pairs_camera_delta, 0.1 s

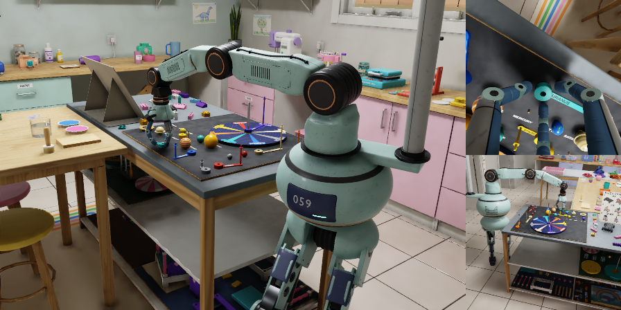R -271 -52 1731, -2 94 33, -59 -28 76, 42, tips 0 -29 146, 25 15 146, -25 15 146. Base. Camera 1331, 2 -94 -34

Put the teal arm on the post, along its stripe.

position x=+0 y=+6 z=+2 grip=+1 thumb thumb_x=+0 thumb_y=+0 thumb_z=+0 index index_x=+0 index_y=+0 index_z=+0 middle middle_x=+0 middle_y=+0 middle_z=+0 | base forward=+0 left=+0 turn_left=+0.0
